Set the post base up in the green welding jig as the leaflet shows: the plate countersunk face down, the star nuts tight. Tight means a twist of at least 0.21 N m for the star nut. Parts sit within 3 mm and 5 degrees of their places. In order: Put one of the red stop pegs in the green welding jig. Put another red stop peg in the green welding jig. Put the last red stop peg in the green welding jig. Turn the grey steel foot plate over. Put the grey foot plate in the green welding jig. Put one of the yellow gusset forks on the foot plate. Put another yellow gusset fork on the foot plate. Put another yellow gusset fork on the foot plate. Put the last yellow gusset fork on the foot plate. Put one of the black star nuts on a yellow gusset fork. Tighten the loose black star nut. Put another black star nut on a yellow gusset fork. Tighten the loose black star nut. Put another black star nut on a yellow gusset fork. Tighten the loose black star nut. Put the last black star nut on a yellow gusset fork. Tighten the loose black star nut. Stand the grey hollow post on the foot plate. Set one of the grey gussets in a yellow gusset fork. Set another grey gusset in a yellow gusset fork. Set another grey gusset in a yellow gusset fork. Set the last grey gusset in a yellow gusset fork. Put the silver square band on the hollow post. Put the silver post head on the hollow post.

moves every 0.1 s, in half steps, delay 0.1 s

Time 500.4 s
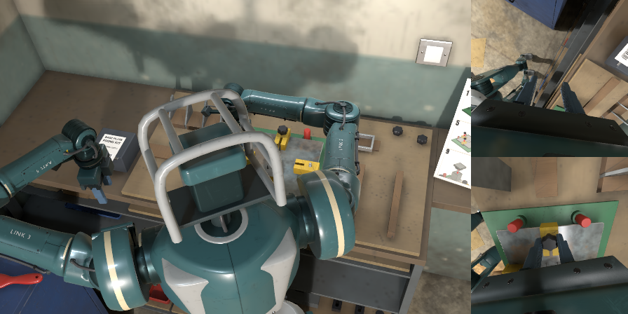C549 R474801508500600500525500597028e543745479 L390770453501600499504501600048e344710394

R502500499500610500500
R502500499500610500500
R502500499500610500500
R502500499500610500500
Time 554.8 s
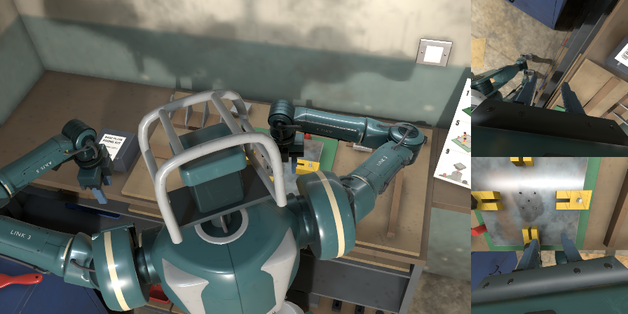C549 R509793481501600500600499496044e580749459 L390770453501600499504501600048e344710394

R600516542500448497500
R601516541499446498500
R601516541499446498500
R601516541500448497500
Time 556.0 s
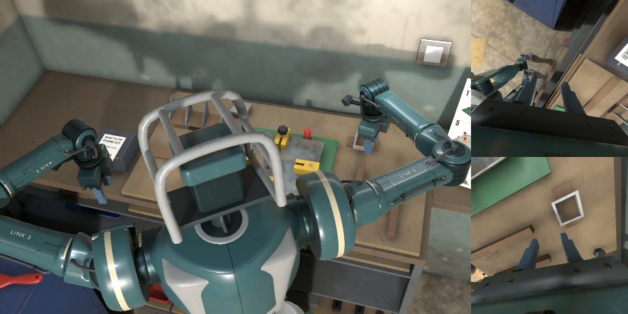C549 R575803508507600500543497590044e597741438 L390770453501600499504501600048e344710394

R600516542496446495500e489502518
R600514542498448494500
R597512542499448496500
R592514538498452497500
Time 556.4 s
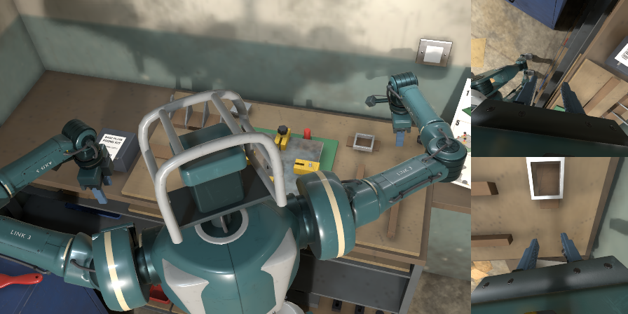C549 R597806517509600501506499600044e595742442 L390770453501600499504501600048e344710394

R573512533498462497500
R552508526500472497500
R526504515500484497500
R508500507
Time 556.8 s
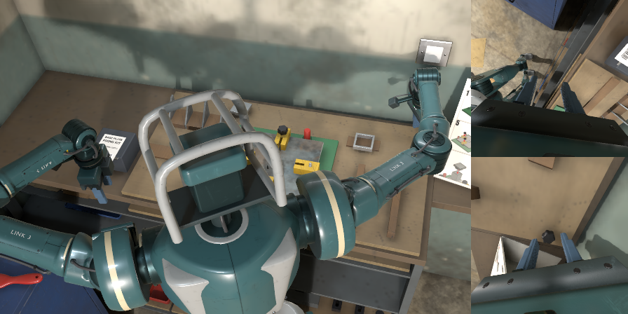C549 R613809523510599502477501597044e589744450 L390770453501600499504501600048e344710394

hold
hold
hold
hold
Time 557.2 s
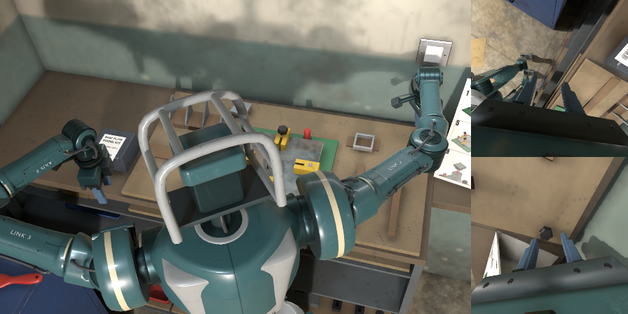C549 R614809524511599502475501597044e588745451 L390770453501600499504501600048e344710394

R502510493
R504522489500502500500
R504530492
R504532495500502500500
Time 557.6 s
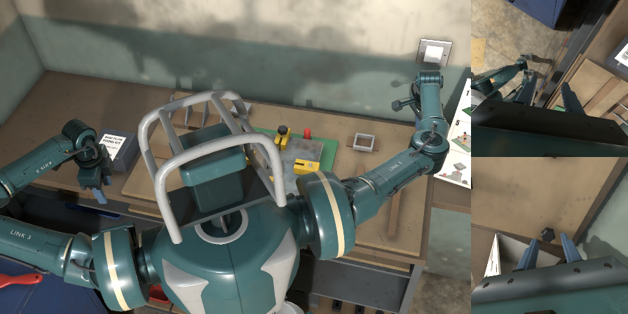C549 R615812523511599502476501597044e589745450 L390770453501600499504501600048e344710394

R500528497
R500522500
R500512500
hold
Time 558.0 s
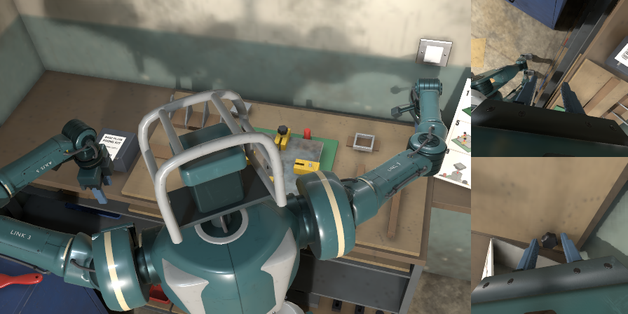C549 R615818522511599502477501597044e588747450 L390770453501600499504501600048e344710394

hold
R500498500500500500460
R500500500500500500460
R500500500500500500460
R500500500500500500467
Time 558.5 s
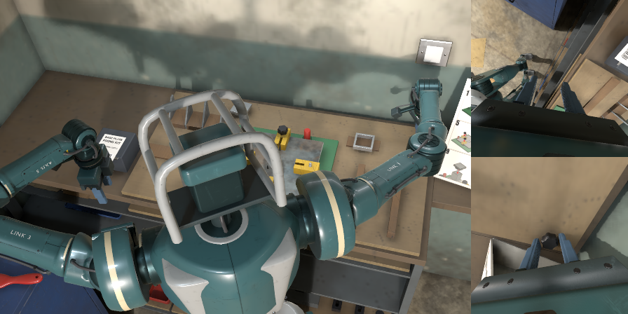C549 R615818522511599502476501597033e588748451 L390770453501600499504501600048e344710394

hold
hold
R500496500
R498480501
R493462498500496500500
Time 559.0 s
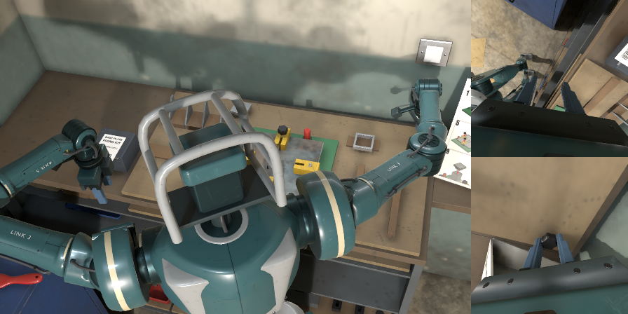C549 R615818522511599502476501597029e588747450 L390770453501600499504501600048e344710394

R470448490498482501500
R443444481500468503500
R418456472500454503500
R403472465497444502500
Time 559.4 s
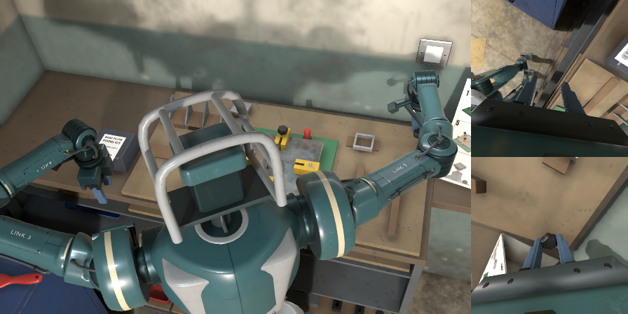C549 R608808520510599503464501593029e593743445 L390770453501600499504501600048e344710394

R396484466497438502500
R396488466498438504500
R396488466498438504500
R393488465497438502500
